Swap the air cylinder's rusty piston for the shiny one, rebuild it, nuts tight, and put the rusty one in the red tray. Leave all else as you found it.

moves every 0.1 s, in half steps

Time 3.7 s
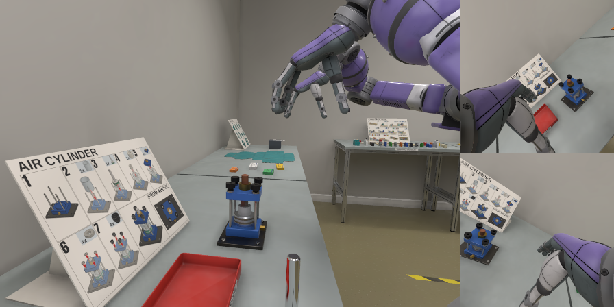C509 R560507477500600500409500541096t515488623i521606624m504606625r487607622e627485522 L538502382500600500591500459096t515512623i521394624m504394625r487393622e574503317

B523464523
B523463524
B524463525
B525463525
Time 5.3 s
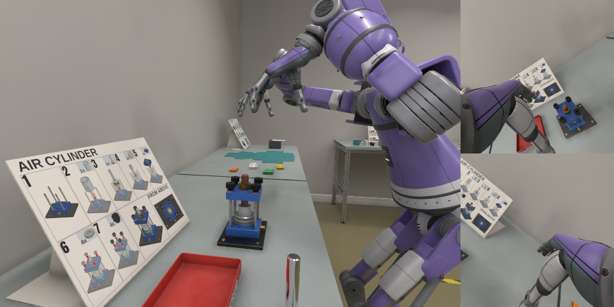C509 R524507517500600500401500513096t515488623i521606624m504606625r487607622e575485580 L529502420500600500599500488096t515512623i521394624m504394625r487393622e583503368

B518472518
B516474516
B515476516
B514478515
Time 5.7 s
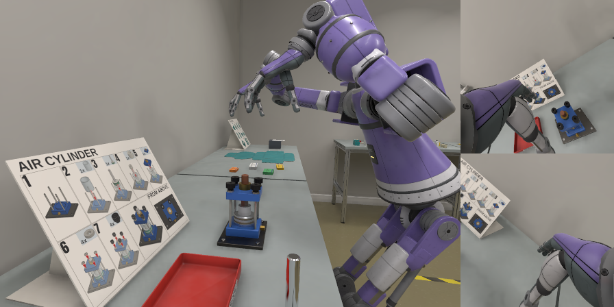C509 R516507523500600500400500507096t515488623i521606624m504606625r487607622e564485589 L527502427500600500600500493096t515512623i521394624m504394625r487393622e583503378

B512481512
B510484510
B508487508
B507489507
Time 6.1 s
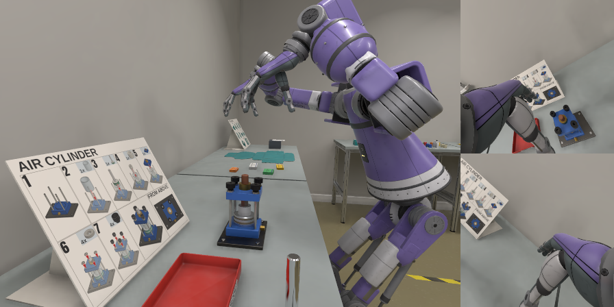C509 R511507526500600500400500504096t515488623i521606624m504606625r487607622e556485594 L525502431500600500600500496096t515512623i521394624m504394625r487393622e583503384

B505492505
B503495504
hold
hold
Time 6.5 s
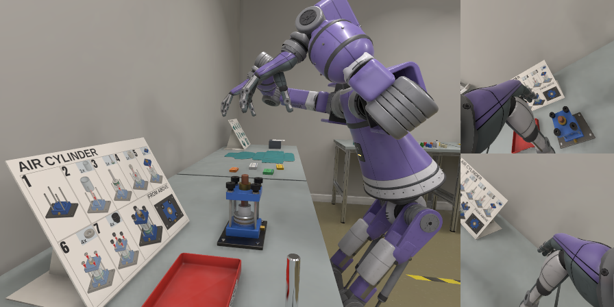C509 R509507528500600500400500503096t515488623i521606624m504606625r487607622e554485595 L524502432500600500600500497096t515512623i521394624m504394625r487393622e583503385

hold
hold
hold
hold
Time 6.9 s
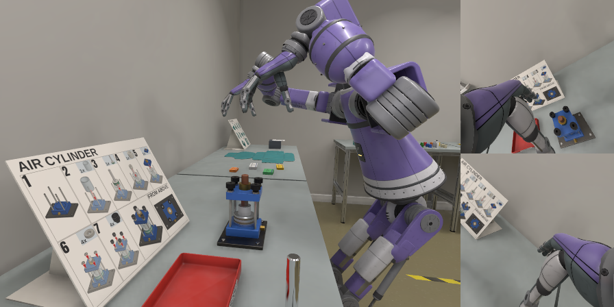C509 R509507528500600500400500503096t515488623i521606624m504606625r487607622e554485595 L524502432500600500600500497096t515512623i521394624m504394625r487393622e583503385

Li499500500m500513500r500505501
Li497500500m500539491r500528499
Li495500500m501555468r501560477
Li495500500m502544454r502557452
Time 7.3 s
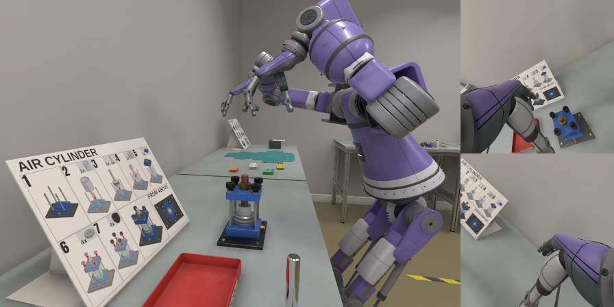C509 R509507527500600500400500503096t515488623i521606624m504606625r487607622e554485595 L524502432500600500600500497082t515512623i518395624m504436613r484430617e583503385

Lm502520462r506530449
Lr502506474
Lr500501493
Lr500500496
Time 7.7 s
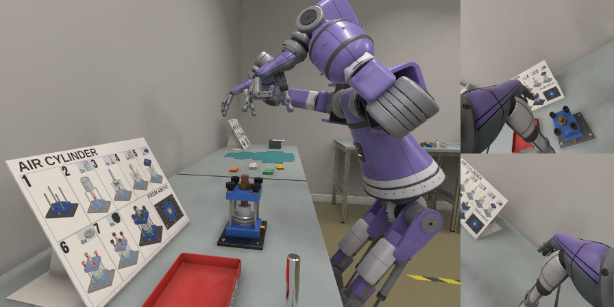C509 R509507527500600500400500503096t515488623i521606624m504606625r487607622e554485595 L524502432500600500600500497072t515512623i515395624m506456575r491460570e583503385

hold
hold
hold
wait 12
L498506504500516500500t500499500i500504501e513496494
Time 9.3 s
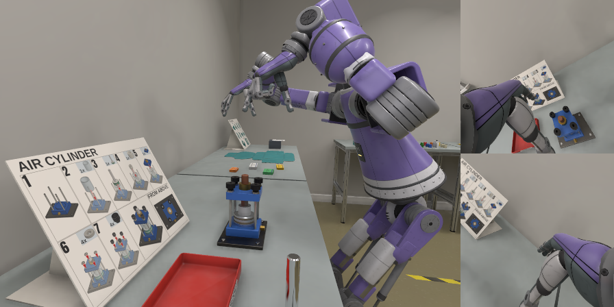C509 R509507528500600500400500503096t515488623i521606624m504606625r487607622e554485595 L524502432500600500600500497072t515512623i515395624m506456575r490460566e583503385

L497514508500536500500t500494502i500512502e532490485
L496526514500562500500t500489501i500517501
L493534519500588500500t500485501i500513501
L489542523500602500500i500511500
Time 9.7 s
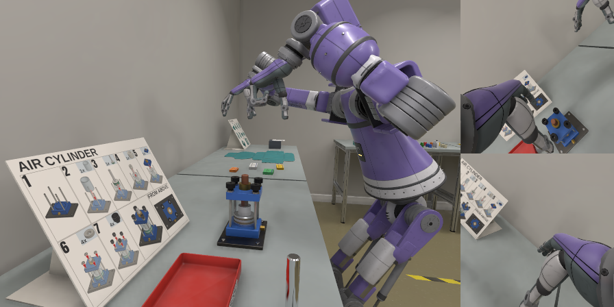C509 R510507527500600500400500503096t515488623i521606624m504606625r487607622e554485595 L523507435500600499589499454052t515500625i515412625m506456575r490460566e588503383

L488544526503610500500t500490500i500512500
L490546525502612499500t500489500i500511500
L492548521500614500500t500489500i500511500
L493548517500614500500t500490500i500506500e430520545
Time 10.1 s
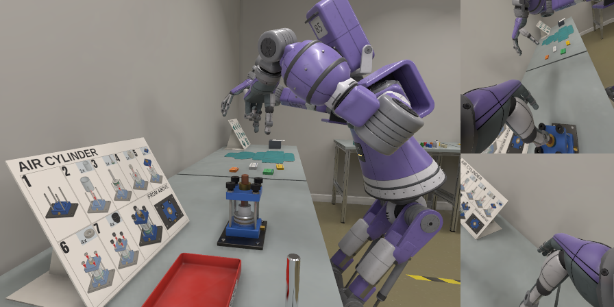C509 R509507527500600500400500503096t515488623i521606624m504606625r487607622e554485595 L522516440501600500535500406034t515489625i515424626m506456575r490460566e577512390

L495548515500614500500t500491500i500505500e439484537
L495548510500612503500t500499500e451464529
L498548504500608503500t501487497i502518496m500500498r500499499e453456531
L498548501498600501500t500498500i500501500m500500499r499500500e455456531
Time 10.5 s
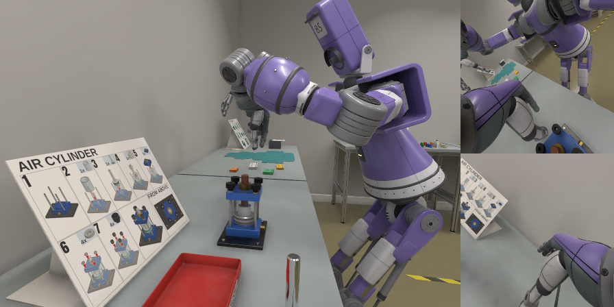C509 R509507527500600500400500503096t515488623i521606624m504606625r487607622e554485595 L520528442500600500443500418018t515478624i516435625m507456574r490460566e565506397

L498542501498590501500t500493499i500504499e461446529
L500540500500584500500t499501501i499492501m500500501r500500501e470436526
L502542499500592500500e472430532
L502542499500588500500e474446534
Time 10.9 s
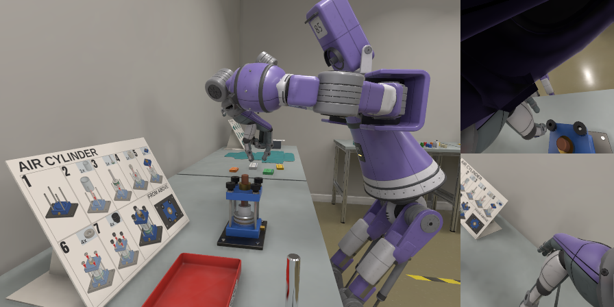C509 R509507527500600500400500503096t515488623i521606624m504606625r487607622e554485595 L520538442500600500404500473016t515475624i515433625m507456574r490460566e557493404

L500532500500566500500t500501500e478470527
L500520500498538501500e491484514
L502508499498518501500
hold
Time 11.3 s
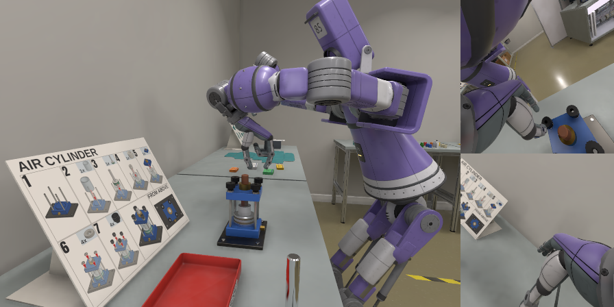C509 R509507527500600500400500503096t515488623i521606624m504606625r487607622e554485595 L520542442500600500400500507017t515476624i515431625m507456574r490460566e555488408

L500502500
hold
hold
hold
hold
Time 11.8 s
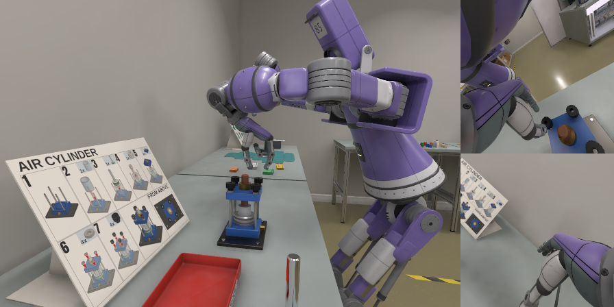C509 R509507527500600500400500503096t515488623i521606624m504606625r487607622e554485595 L520542442500600500400500507017t515476624i515431625m507456574r490460566e555489408

L500510500
L501522502e498502501
L501532502e497500503
L501536502e495504504
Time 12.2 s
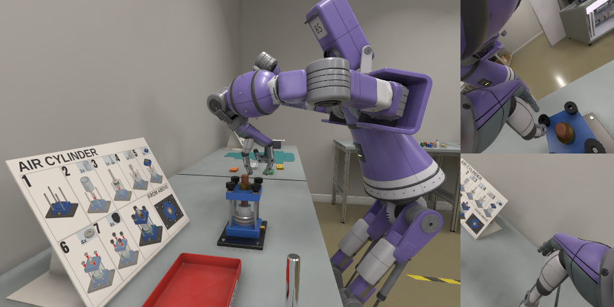C509 R509507528500600500400500503096t515488623i521606624m504606625r487607622e554485595 L520546443500600500400500507017t515476624i515431625m507456574r490460566e554489408

L500534500e497510503
L500524500e498506501
L502514499
hold
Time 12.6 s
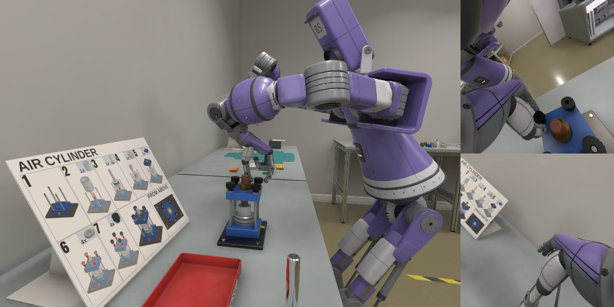C509 R509507527500600500400500503096t515488623i521606624m504606625r487607622e554485595 L521552443500600500400500507017t515476624i515431625m507456574r490460566e554491408

hold
L500500500
Lt500497500i500501500
Lt500495500i500507500
Lt500495500i500504500
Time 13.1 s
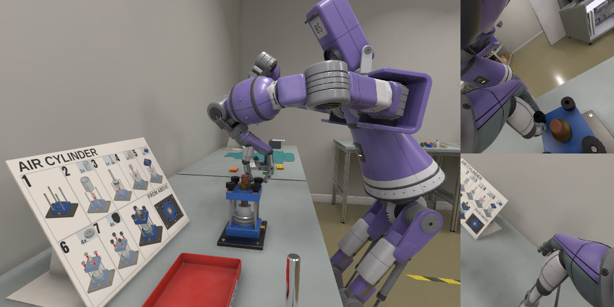C509 R509507528500600500400500503096t515488623i521606624m504606625r487607622e554485595 L521552443500600500400500507014t515473624i515433625m507456574r490460566e554491408

Lt500496500i500504500
Lt500498499
Lt501491497i502510497m500500498r500500498
Lt501484495i502516495m500500497r500500497
Lt502483495i503518494m500500497r500500497
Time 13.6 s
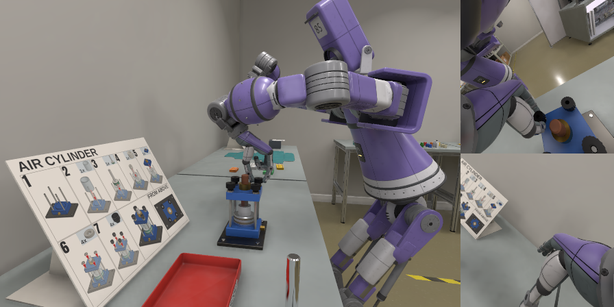C509 R509507528500600500400500503096t515488623i521606624m504606625r487607622e554485595 L521552443500600500400500507009t515470624i515436625m507456572r490460564e554491408

L500500500500496500500t501483495m500500497r500500497
L500500500500478500500m500500497r500500497
L500500500500454500500m500500497r500500497
L500500500500424500500m500500497r500500497
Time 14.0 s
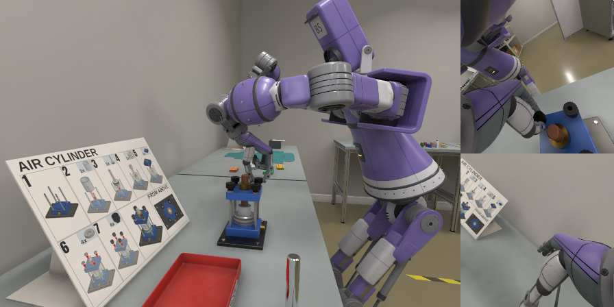C509 R509507528500600500400500503096t515488623i521606624m504606625r487607622e554485595 L521552443500600500401500489009t514470624i516437625m507456569r490460561e555491406

L500500500500400500500e538506456
L498498501501392502500t504483495m500500497r500499497
L500498500501388502500e566500439
L499500498501388502500t505483495m500500497
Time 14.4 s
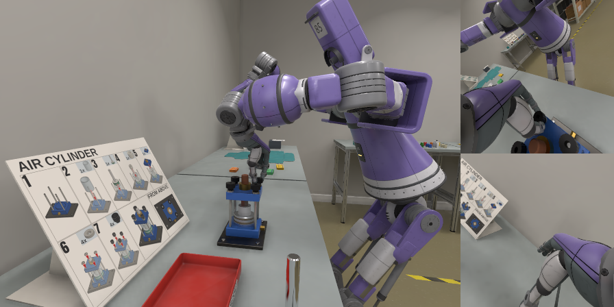C509 R509507527500600500400500503096t515488623i521606624m504606625r487607622e554485595 L521552443500600499447499415008t514470624i516437625m507456565r490459557e567492395

L499500498501388502500m500499498r500499499
L500500500501390502500e585502449
L500500500501392502500
L502500499503398500500
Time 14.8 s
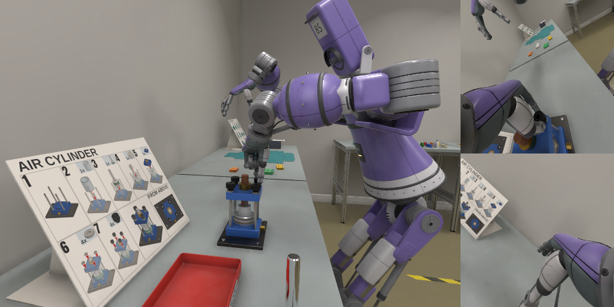C509 R509507528500600500400500503096t515488623i521606624m504606625r487607622e554485595 L520552443500600499526499404009t515470624i516437625m507455563r490458556e585493384

L502500499503406500500
L500500500500412500500
L501500502500418500500
L501500502500422500500
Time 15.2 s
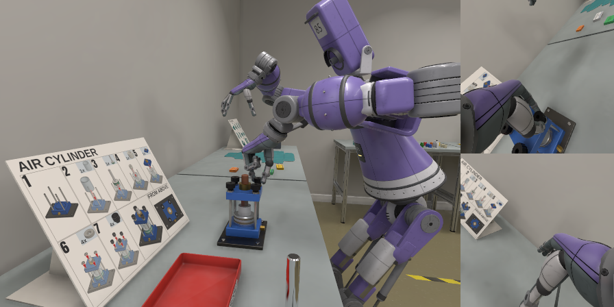C509 R509507527500600500400500503096t515488623i521606624m504606625r487607622e554485595 L521552443501600500579500439009t514470624i516437625m507455563r490458556e596495380

L500500500498420501500
L500500500498414501500e480488504
L501500502500412500500
Re501500502 L500500500499404498500e433492524
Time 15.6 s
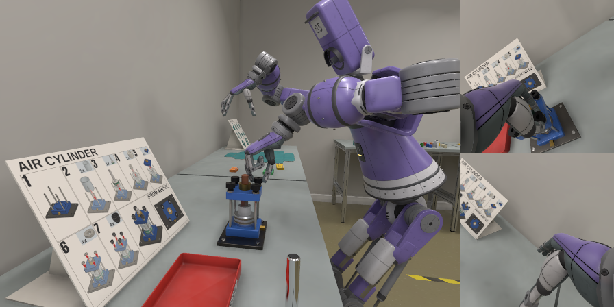C509 R509507527500600500400500503096t515488623i521606624m504606625r487607622e554485595 L521552443500600501600500501009t514470624i516437625m507455563r490458556e592493381

L500500500497394500500t506483495m500500499r500499499
L501500502497390500500
L498500501497386500500e388478566
L498500501496386498500
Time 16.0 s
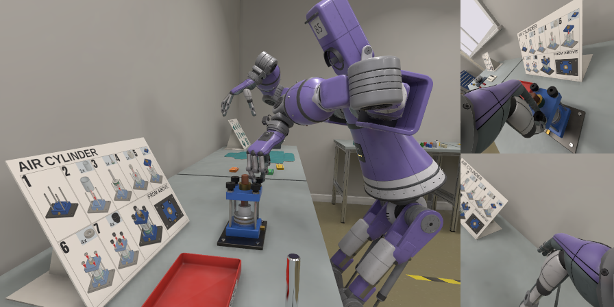C509 R509507527500600500400500503096t515488623i521606624m504606625r487607622e554485595 L521552442499600502567499574009t515470624i516437625m507455562r490457555e572491391

L500500503496390498500e411468578
L500500503497388497500e425442582
L498500501497394497500e443438574
Re501498502 L498498501497416497500e465462554
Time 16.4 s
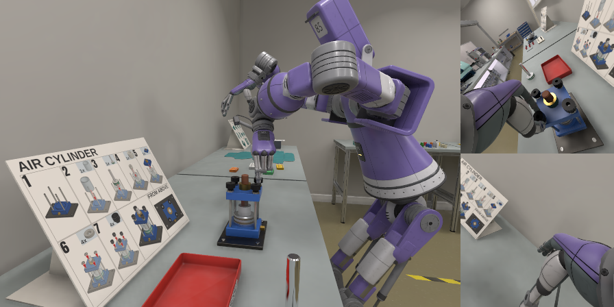C509 R509507527500600500400500503096t515488623i521606624m504606625r487607622e554484595 L521552443499600501493499600009t515469624i516437625m507455562r490457555e557482407

L498498501497440497500
L500498500499470498500
hold
hold
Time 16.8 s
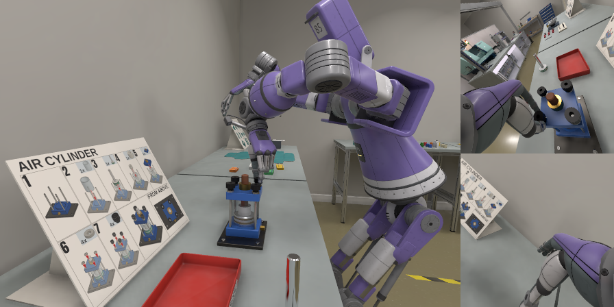C509 R509507527500600500400500503096t515488623i521606624m504606625r487607622e554484596 L521552443500600501474499597009t515470624i516437625m507455562r490457555e554480410

hold
hold
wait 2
Lt504488497i501512497
L498500501500506500500t501497499i500503499
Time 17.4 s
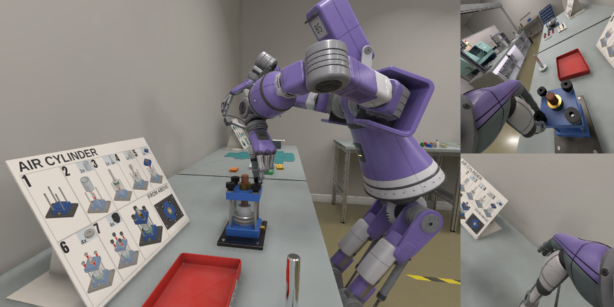C509 R509507527500600500400500503096t515488623i521606624m504606625r487607622e554484596 L521552443500600500475500597009t516470624i516436625m507455562r490457555e554480411

L498498501500524500500t500501500i500499500
L500496500500544500500t500501500
L500494500500574500500t500502500i501499500e526482475
L500492500500596500500t500502500i501499500
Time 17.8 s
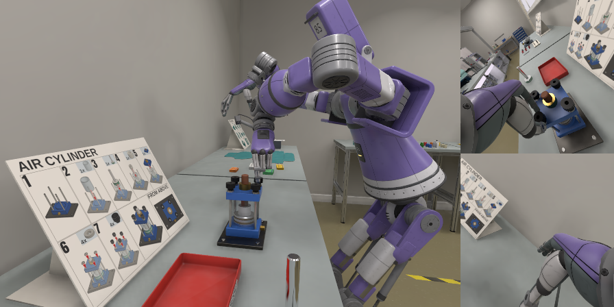C509 R509507528500600500400500503096t515488623i521606624m504606625r487607622e554484596 L520551443500600500518500598013t516472624i516434625m507455562r490457555e557478407

L502494499500606500500t499503500i500498500
L502498499500610500500m500501503r500501503
L502500499500612500500i499499500m500502507r500501505
L501500502503610500500t500501500i499499500m500501509r500501505
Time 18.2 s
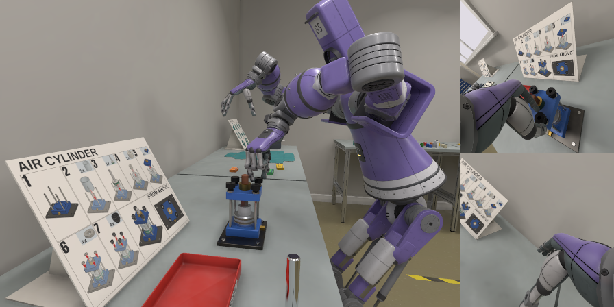C509 R509507527500600500400500503096t515488623i521606624m504606625r487607622e554484596 L521550443501600500585500552015t515475624i516432625m507457567r490458559e572481393

L500500500503610500500r500501506e608558429
Re497506497 L502502499501606502500m499499504r500501505
L500502497501598502500m499500502r500501504
L499500498503590500500m500500502
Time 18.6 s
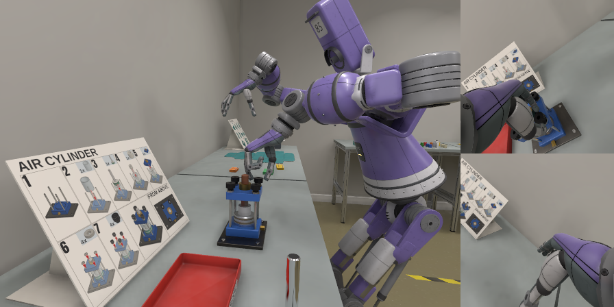C509 R509507527500600500400500503096t515488623i521606624m504606625r487607622e554485595 L521550443501600499597499477016t515475624i515431626m506457573r490459565e592490382

L499500498503584500500
L499500498503580500500
L499500498503578500500
L499500498502580499500
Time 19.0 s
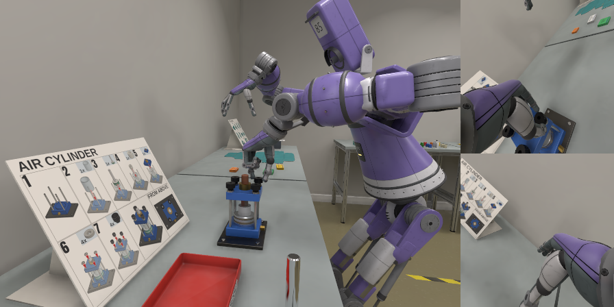C509 R509507527500600500400500503096t515488623i521606624m504606625r487607622e554485595 L521550443500600499566500425016t515475624i515431626m507457574r490459566e595492381

Re501500502 L499500498502584499500e460502512
L497498500502588499500
L498500501500600500500
L498498501500608500500
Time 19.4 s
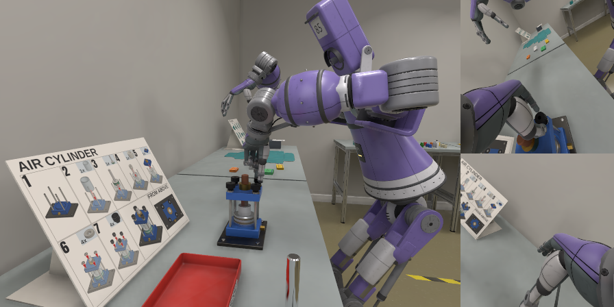C509 R509507527500600500400500503096t515488623i521606624m504606625r487607622e554485595 L521550442500600500502500400016t515475624i515431626m507457574r490459566e584492384

L500502500500612500500
L500502500500612500500e410490558
L500500500499612498500
L498500501497612500500e425486566
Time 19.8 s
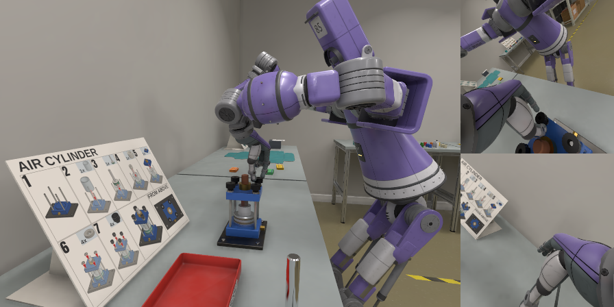C509 R509507527500600500400500503096t515488623i521606624m504606625r487607622e554485595 L521550443500600501426501432016t515475624i515431626m507457574r490459566e566491396

L500506500497612500500
L499506498497608500500e447494558
L500508497497588500500
L500504497496562501500
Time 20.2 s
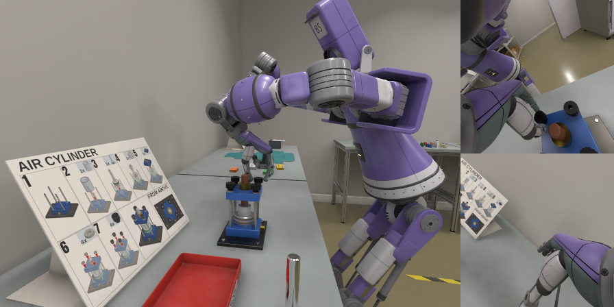C509 R509507528500600500400500503096t515488623i521606624m504606625r487607622e554485595 L521551443500600501400500497016t515475624i515431626m507457574r490459566e555490407

L500502497496534501500
L500502500
hold
hold
Lt500498500i500503500
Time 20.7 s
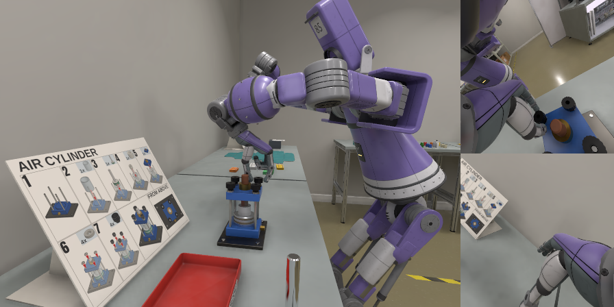C509 R509507527500600500400500503096t515488623i521606624m504606625r487607622e554485595 L521552443500600500400500507016t515475624i515431626m507457574r490459566e554490409

Lt500495500i500505500
Li500506500
Lt500496500i500506500
Lt500498500i500504499
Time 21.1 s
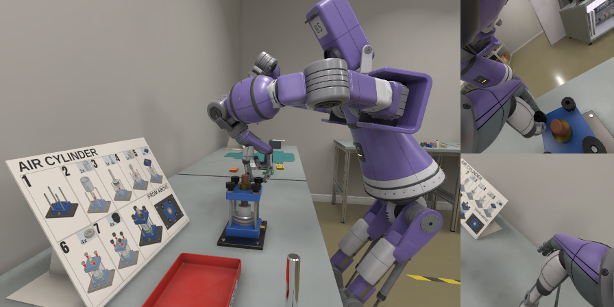C509 R509507527500600500400500503096t515488623i521606624m504606625r487607622e554485595 L521552443500600500400500507011t515472625i515435626m507457574r490459566e554490409

Lt500494498i501507497m500500499r500500499
Lt501490497i502511496m500500497r500500497
Lt501489497i502512497
L499500498500496500500m500500497r500500497
L499500498500478500500m500500497r500500497e508494493
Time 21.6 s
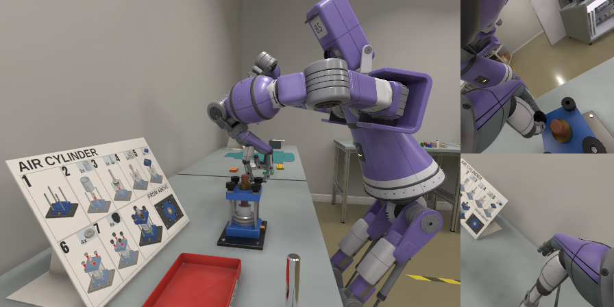C509 R509507528500600500400500503096t515488623i521606624m504606625r487607622e554485595 L521552443500600500400500505010t515471624i515436626m507457571r490459562e554490408

L500500500500454500500m500500497
L500500500500424500500m500500497r500500497
L500500500500400500500e543504452
L499500498501390502500m500500497r500499497
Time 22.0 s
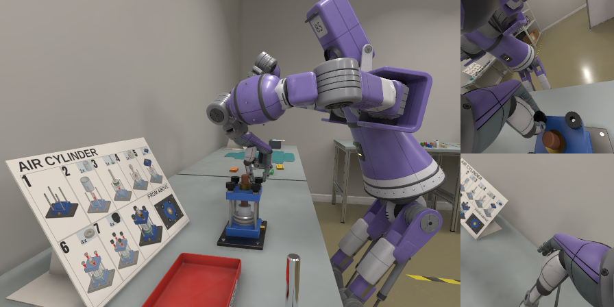C509 R509507528500600500400500503096t515488623i521606624m504606625r487607622e554484595 L521552443500600499411500454010t515471624i515436626m507456567r490459559e559490402

L499500498501388502500
L499500498503388500500t502490497m500500497e578504437
L500500500503390500500m500499498r500499499
L502500499500386500500
